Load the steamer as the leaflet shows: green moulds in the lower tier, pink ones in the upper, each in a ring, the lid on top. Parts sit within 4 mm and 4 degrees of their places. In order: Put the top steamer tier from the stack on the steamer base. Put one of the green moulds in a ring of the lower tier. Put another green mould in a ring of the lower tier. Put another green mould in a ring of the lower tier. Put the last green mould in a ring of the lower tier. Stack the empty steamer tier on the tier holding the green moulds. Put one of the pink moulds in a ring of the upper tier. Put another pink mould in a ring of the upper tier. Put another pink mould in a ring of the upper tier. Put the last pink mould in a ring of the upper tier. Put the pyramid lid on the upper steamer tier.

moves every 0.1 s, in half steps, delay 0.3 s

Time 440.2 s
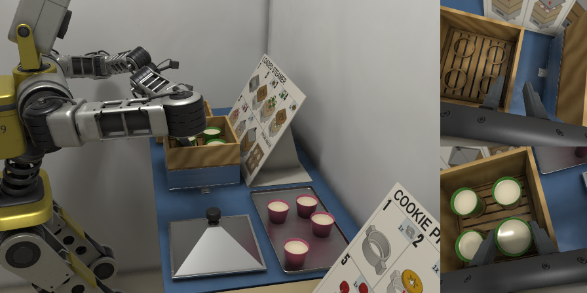C526 R480648545549586508516500401055e483596475 L466651604548587507514500401034e395625652

R499508498
R498516497
R499520498
R499522498
R499518498
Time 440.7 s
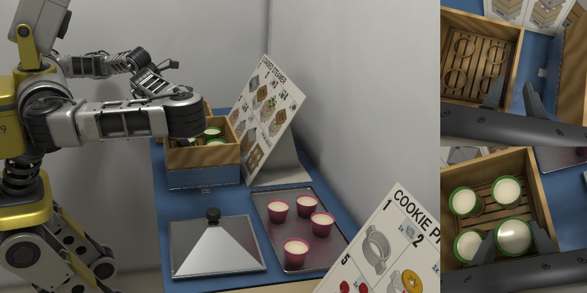C526 R480650545549587508516500401055e483597475 L466651604548587507514500401034e395625652

R499516498
hold
R500504500500498500508
hold
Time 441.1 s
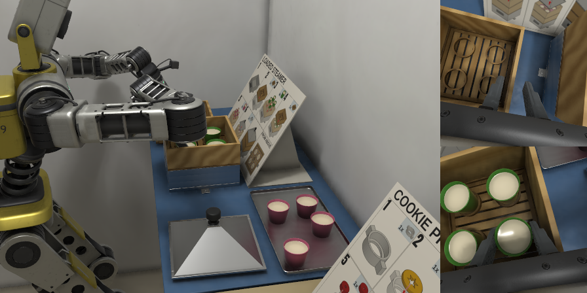C526 R480654544549587508516500401055e483599475 L466651604548587507514500401034e395625652

R500500500
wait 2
R501478502 L507512500502498499500
R500456500 L515528502
R504436495 L523542502
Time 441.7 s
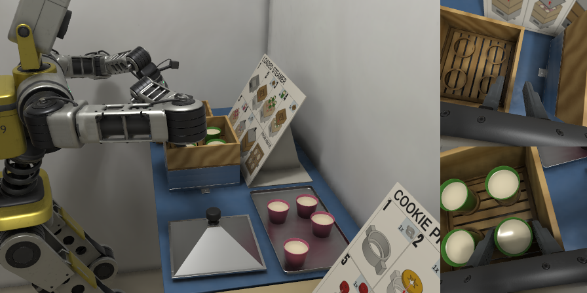C526 R479654544549587509517500401063e483600475 L466651604548587507514500401034e395625652

R509430487 L528548504
R524446464e485468450 L528552504
R540468440 L527548505
R553486419 L521536503
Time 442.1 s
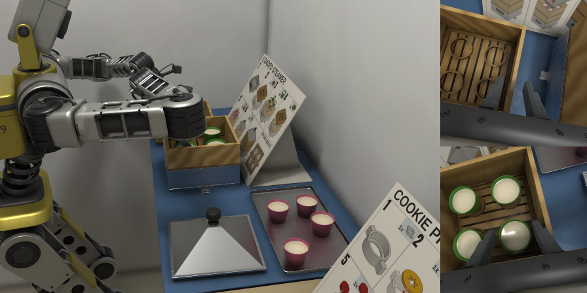C526 R480642543549586509517500401063e482594472 L470659604548587508515500401034e395629651

R559496409 L515524502500498500466
R561502405 L507512500
R563502404500498500500
R563502404
